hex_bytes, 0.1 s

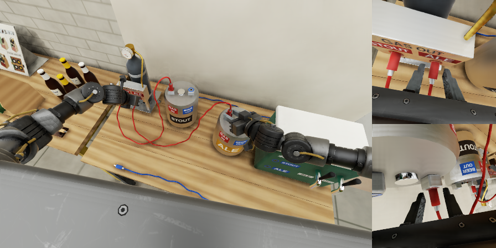R 188 597 404, -36 51 78, -91 -1 -41, 36. L -254 696 557, 19 82 53, 95 -3 -31, 36. Base. Camera 1599, 0 86 51, 100 0 0

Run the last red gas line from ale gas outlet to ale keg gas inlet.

800800800800800800AB0800800800800800800AB2800800800
